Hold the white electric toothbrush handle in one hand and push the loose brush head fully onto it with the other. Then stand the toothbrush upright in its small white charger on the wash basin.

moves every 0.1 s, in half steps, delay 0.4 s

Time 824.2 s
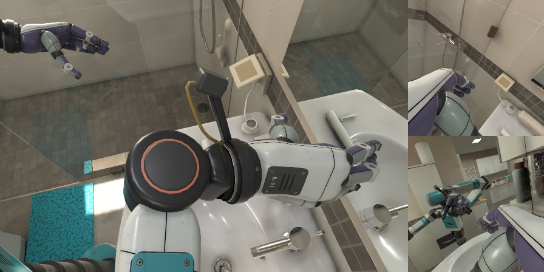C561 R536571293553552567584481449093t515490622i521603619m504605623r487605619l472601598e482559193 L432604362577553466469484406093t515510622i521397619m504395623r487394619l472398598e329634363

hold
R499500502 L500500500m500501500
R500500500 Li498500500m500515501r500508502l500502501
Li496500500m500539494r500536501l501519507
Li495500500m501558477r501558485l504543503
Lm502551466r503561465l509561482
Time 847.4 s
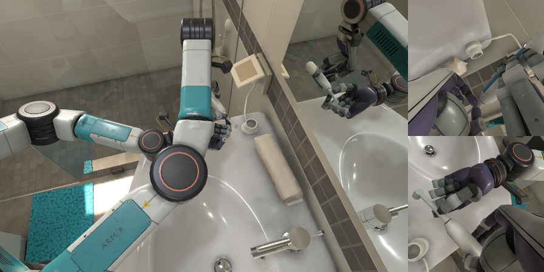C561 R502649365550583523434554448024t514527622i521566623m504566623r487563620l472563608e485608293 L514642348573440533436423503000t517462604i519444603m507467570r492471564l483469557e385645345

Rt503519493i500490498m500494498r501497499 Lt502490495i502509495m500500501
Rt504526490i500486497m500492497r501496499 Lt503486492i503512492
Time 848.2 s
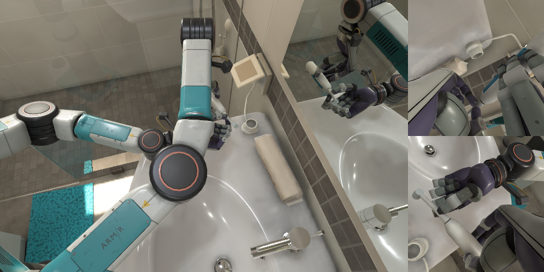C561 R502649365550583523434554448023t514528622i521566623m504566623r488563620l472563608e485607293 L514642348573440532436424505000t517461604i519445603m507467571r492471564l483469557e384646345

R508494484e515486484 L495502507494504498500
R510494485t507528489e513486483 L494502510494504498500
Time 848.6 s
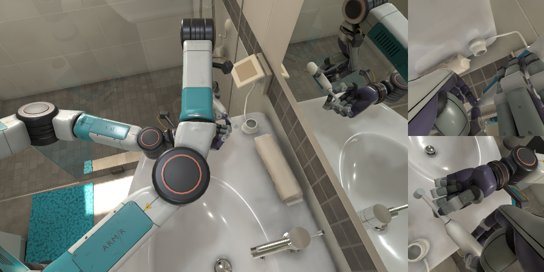C561 R502649364550583524434554447023t513528622i522565623m504566623r488563620l472561608e486608291 L514641347573440532434425511000t517461604i519445603m507467570r492471564l483469557e384646345

L494504515493504497500
L494504517493504497500
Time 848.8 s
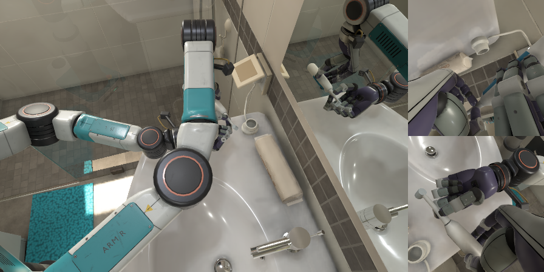C561 R503648363550583524434554448023t513528622i521565623m503566623r488563620l472561608e487606290 L514641346574440532434426514000t516461604i519445603m507467570r492471564l483469557e383647345

Rt510528488i499485496m501490496 L492506516493504497500
L492506516493504497500
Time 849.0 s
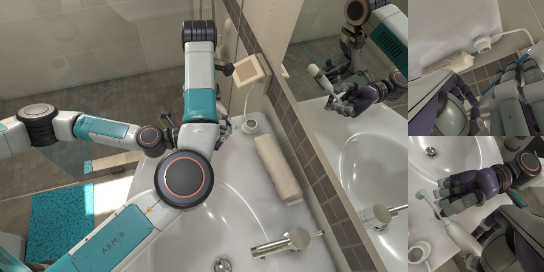C561 R503648362550583524434554448023t512528622i522565623m503566624r488563620l472561608e488605289 L514641346573440532433427517000t515461604i519444603m507467570r492471564l483469557e383648345

L492506516494502498500
hold
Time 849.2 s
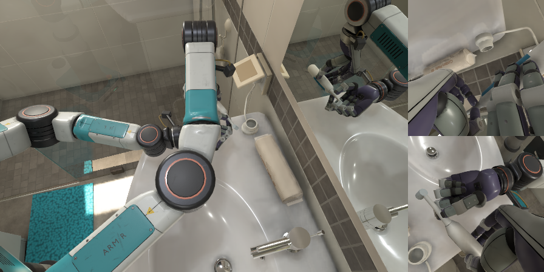C561 R503648362550583524434554448023t512528622i522565623m503566624r488563620l472561608e488605289 L514641346573440532433429522000t515461604i519444604m507467570r492471564l483469557e382649345

L494506517
hold
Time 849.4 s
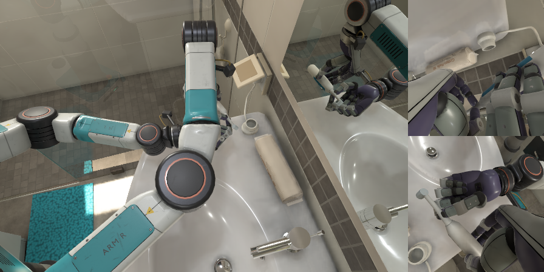C561 R503648362550583524434554447023t512528622i521565623m504566623r488563620l472561608e488605289 L513641346573440532432431525000t515461604i519444604m507467570r492471564l483469557e382650344

Rt511528488r500497499
R505494491 L494506515502498501500
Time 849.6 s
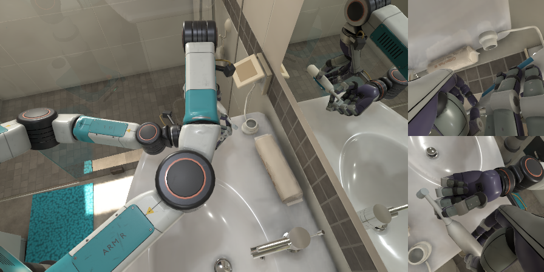C561 R503648362550583524434554447022t512528622i521565623m504566623r488563620l472561608e488605289 L513641346573440532432432527000t515461604i519444604m507467570r492471564l483469557e381651344

R505496493 L494506515506494502500
R502498501 L495508518507492505500t507486491
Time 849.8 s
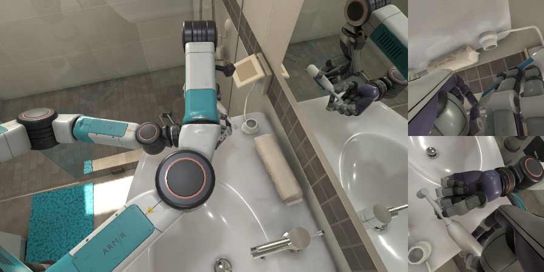C561 R503648362550583524434554447022t513528622i521565623m504566623r488563620l472561608e488605289 L513640346573440532432432527000t515461604i519444604m507467570r492471564l483469557e381651344

R500500506 L495508518507492505500
R496500509 L496504516507492503500
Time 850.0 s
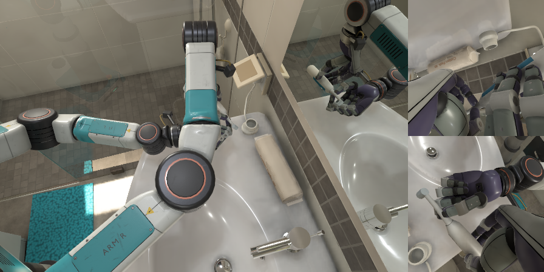C561 R503648362550583524434554448023t513528622i521565623m504566623r488562620l472561608e488605288 L513640346573440532432432528000t515461604i519444604m507467570r492471564l483469557e381651344

R496502509 L498502512507492503500
R497502507 L499504508509492504500
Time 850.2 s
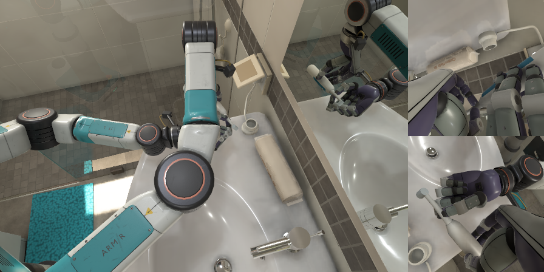C561 R503648362550583524434554448022t514528622i521565623m504566623r488562620l472561608e488605288 L513641346573440532432431525000t515461604i519444604m507467570r492471564l483469557e381651344

R498502506 L499502504509494504500
L500500500506496502500
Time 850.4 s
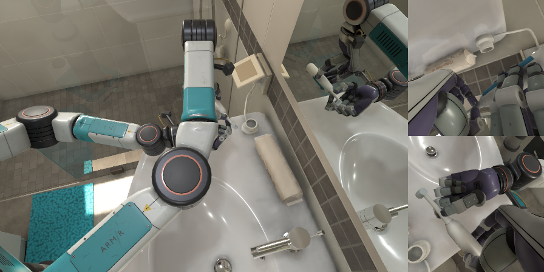C561 R503649363550584524434554447022t515528622i521565623m504565623r488562619l472561608e487605290 L513641347573440532433429521000t516461604i519445603m507467570r492471564l483469557e382650344

Ri499484496r500499500
R498498499
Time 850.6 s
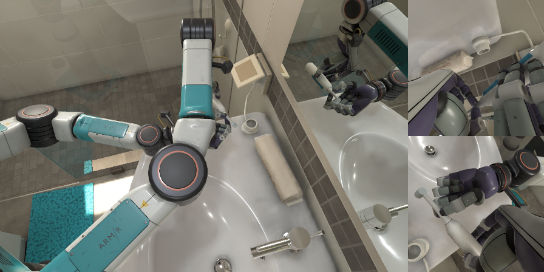C561 R502649365550584523434554447022t515527622i521565623m504565623r488561619l472561608e485605292 L513642348573440533433428517000t517461604i519445603m507467570r492471564l483469557e382649345

hold
hold
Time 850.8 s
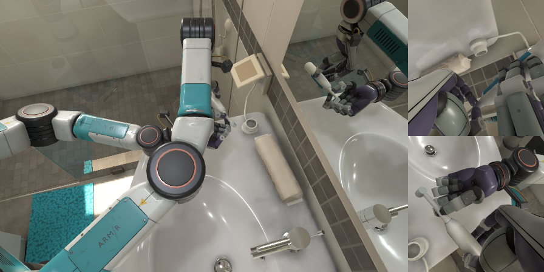C561 R502649366550583523434554447022t516527622i521565623m504565623r488561619l472561608e484605293 L513642348573440532434426513000t518461604i519445603m507467570r492471564l483469557e382648345

R498500499
R497500501
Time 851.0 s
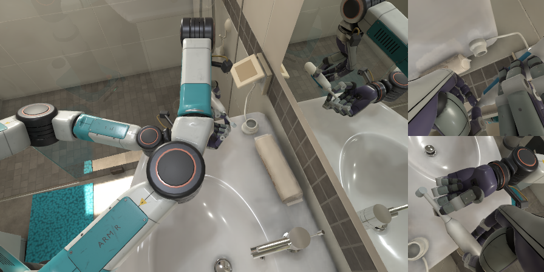C561 R502649365550583523434554447022t516527622i522565623m504565623r488561619l472561608e484605293 L513642348573440532434426513000t518461604i519445603m507467570r492471564l483469557e382648345

hold
L500498500500500500500
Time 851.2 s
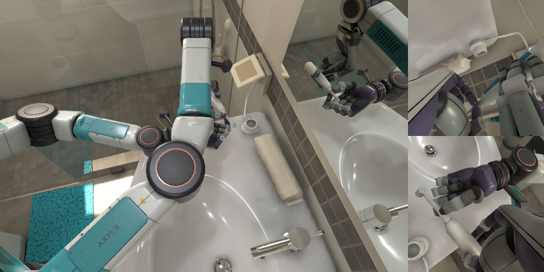C561 R502649366550583523434554447022t516527622i522565623m504565623r488561619l472561608e484605293 L513642348573440532434426513000t518461604i519445603m507467570r492471564l483469557e382648345

hold
hold
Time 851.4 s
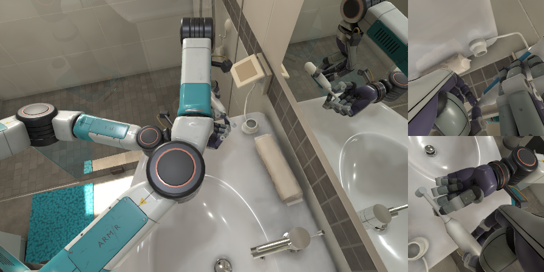C561 R502649366550583523434554447022t516527622i522565623m504565623r488561619l472561608e484605293 L513642348573440532434426513000t518461604i519445603m507467570r492471564l483469557e382648345

Lt502492496i501506496r500500499l501500500
Lt499500500i500499500r500500499l500500499
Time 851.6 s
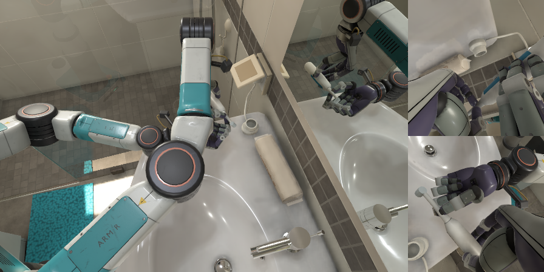C561 R502649366550583523434554447022t517527622i522565623m504565623r488561619l472561608e484605293 L513642348573440532434426513000t518461604i519445603m507467570r492471564l483469557e382648345

Lt500501500r499500500l500500501
Lr499500500l500500501
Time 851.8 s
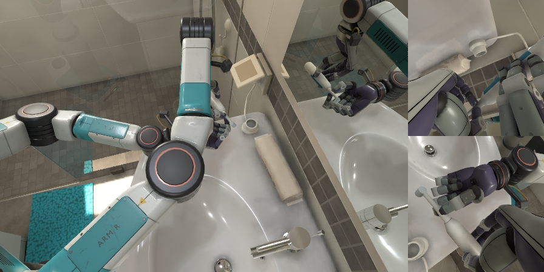C561 R502649366550583523434554447022t517527622i522565623m504565623r488561619l472561608e484605293 L513642348573440533434426513000t518461604i519445603m507467570r492471564l483469557e382648345

Lt501501500i500499500r500500501
Lt501502500r501500500
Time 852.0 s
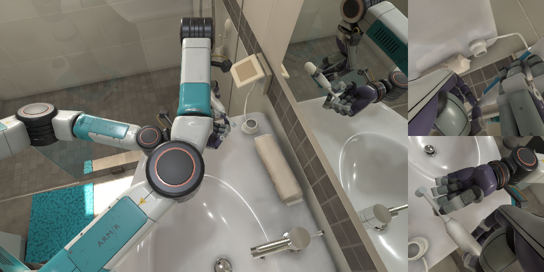C561 R502649366550583523434554447022t517527622i522565623m504565623r488561619l472561608e484605293 L513642348573440533434426513000t518461604i519445603m507467570r492471564l483469556e382648345

Lt500506501i499495501m500500501
Rt505529488 Lt499510500i498490502m500498505r500500504l500500502
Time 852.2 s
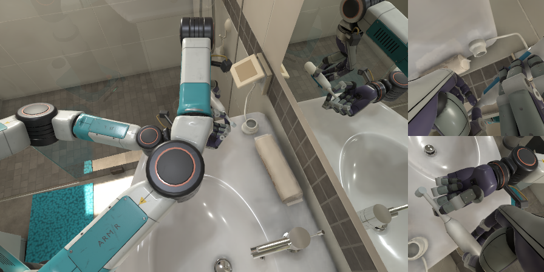C561 R502649366550584523434554447022t517527622i522565623m504565623r488561619l472561608e484605293 L513642348573440533434426513000t517462604i519443603m507467570r492471565l483469556e382648345

Rt504528488r500497499 Lt499511501i498489502m500499510r499501506l500500509
Rt501526489i499481495r500497499 Lt500504500i499494501m500500510r499498509l500500507
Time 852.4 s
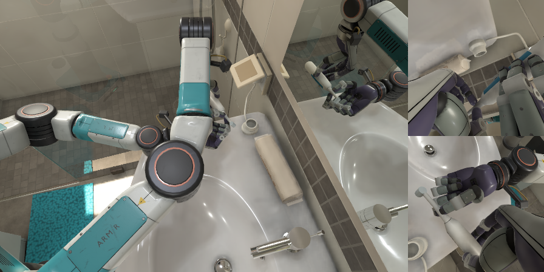C561 R501649366550583523434554447022t517527622i522565623m504565623r488561619l472561608e484605293 L513642348573440533434426513000t518463604i519443603m507467570r492471565l483469557e382648345

Lt500499499i500499500m499498509r499499504l500499506
Lt500497499r500499503
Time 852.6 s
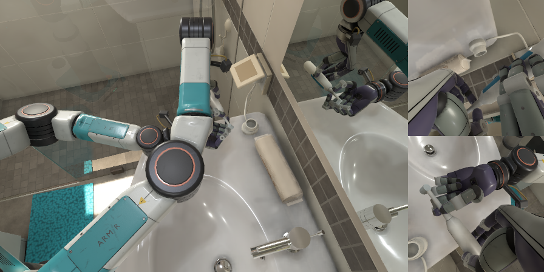C561 R501649366550584523434554447022t520528622i521567623m504564623r488561619l472561608e484605293 L513642348573440533434426513000t518466604i519440604m507467570r493471565l483469557e382648345

Rt500526489 L495504496t500503499i500496500m499497505r500499503l500500502
L486510491t499508501i499492500m500498504l500500502
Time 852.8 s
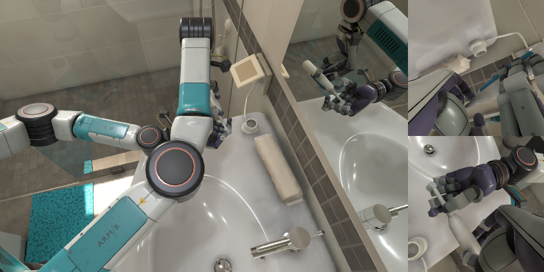C561 R501649366550583523434554447022t520529622i521567623m504564623r488559619l472561608e484605293 L513642348573440533434426513008t517473605i518433605m507466577r492472570l483470562e382648345

L477518483t499510502i499490500m500499503r499498503l499499505
L467526474m500500502
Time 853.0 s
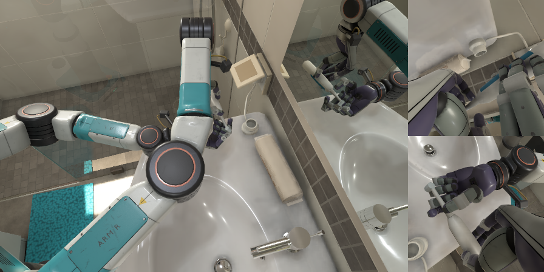C561 R502649366550583523434554448022t519529622i521567623m504564623r488558619l472561608e484605293 L513642348573440532434426513007t517472604i518433605m506466582r492470573l483469565e382648345

R505498498501498498500 L456528464502496505500i499497500
R516494491501492492500t499526489 L446524451506492511500
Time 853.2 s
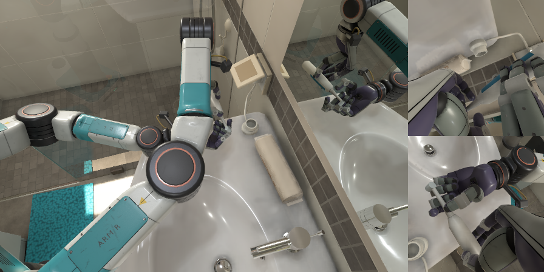C561 R502649366550583523434554448022t519529622i521567623m504564623r488558619l472561608e484605293 L513642348573440532434426513008t517472604i518432605m506465583r492470575l483469565e382648345

R527490485501484485500 L439520440509486514500
R536488479503480480500 L434516432510484519500
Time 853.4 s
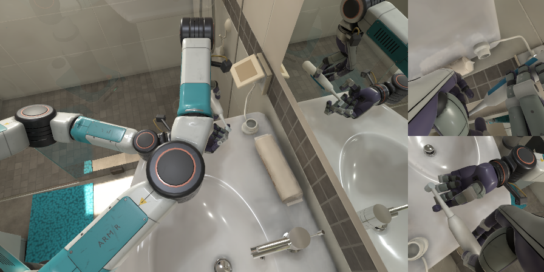C561 R502649366550583523434554448022t519529622i521567623m504564623r488558619l472561608e484605293 L509645345573440532434426513021t517480605i517424605m506464586r491469577l482468568e380650345

R540488479501478475500 L432516427509482521500
R539490481499476474500 L430516426511482521500
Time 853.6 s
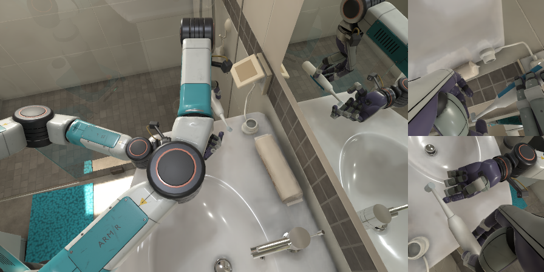C561 R503649366551583524436555447022t519529622i521567623m504564623r488558619l472561608e485605293 L504648341574442533436424510023t516481606i516422605m506464587r491468578l482468570e377652346

R534492483497476475500 L437514435510484519500e509508488
R531492486493478474500 L453510450507486515500e513508488
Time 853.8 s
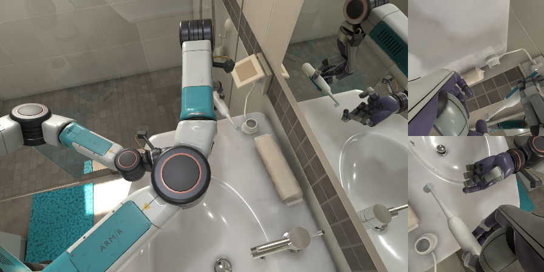C561 R505648364553580527441558444022t518529622i521567623m504565623r488559619l472561608e487605290 L499650336575444534439421506023t516482606i516422605m506464587r491468578l482468570e374652348

R525494490490478475500 L472504468505492508500
R517498494488480476500t499526489r501498499 L488502487503496503500
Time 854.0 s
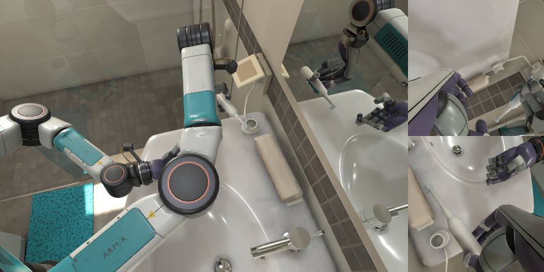C561 R510647362558575532452564440022t517529622i521567623m504565623r488559619l472561608e490604286 L491652328577449537445416499023t516482606i516422605m506464587r491468578l482468570e373652348

R510496495487480478500
R505498498484480479500
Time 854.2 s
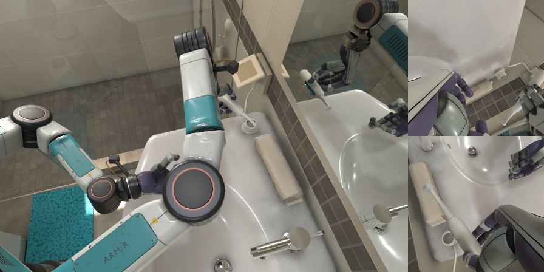C561 R515646360563568538467567434022t517529622i521567623m504565623r488559619l472561608e493603283 L483654320579454541454412491023t516482606i516422605m506464587r491468578l481468570e373653347

R505496498483482478500
R504494495484482479500
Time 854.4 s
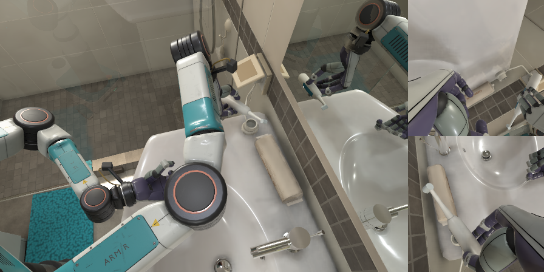C561 R518645359566563541479567429022t517529622i521567623m504565623r488559619l472561608e494603281 L480655317579456542456411489023t516482606i516422605m506464587r491468578l481468570e374654346

R508492495486482480500 L500498500
R515490495487484478500
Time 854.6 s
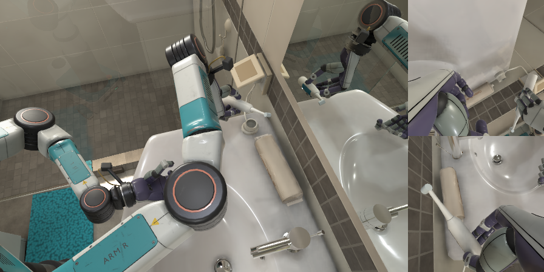C561 R519645359568560543491565424022t516529622i521567623m504565623r488560619l472561608e494602281 L480655317579456542456411488023t516482606i516422605m506464587r491468578l481468570e375654346

R517490496487484473500
R517492494487484472500
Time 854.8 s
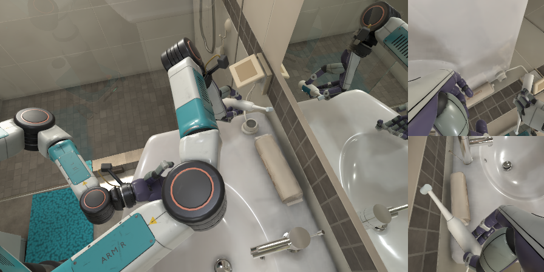C561 R520644358570557543501559420022t516529622i521567623m504565623r488560619l472561608e493601281 L480655317579456542456411488023t516482606i516422605m506464587r491468578l481468570e375655345

R519494495487484472500 L500500500
R519494496487486473500
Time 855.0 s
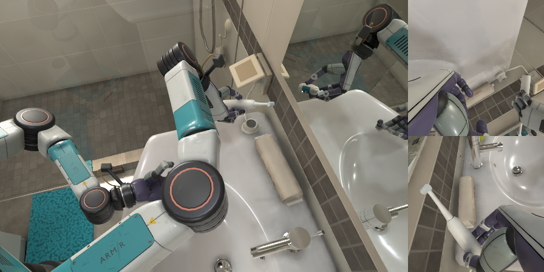C561 R520644358571555545509556418022t516529622i521567623m504565623r488560619l472561608e494601281 L480655317579456542456411488023t516482606i516422605m506464587r491468578l481468570e375655345

R517494496487486473500
R514496497485486473500
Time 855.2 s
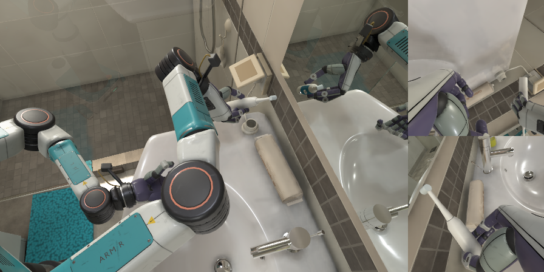C561 R522643358573550547520550416022t516529622i521566623m504565623r488560619l472561608e494600281 L480655317579456542456411488023t516482606i516422605m506464587r491468578l481468570e375654345

R513498499485486473500
R511498500485486473500
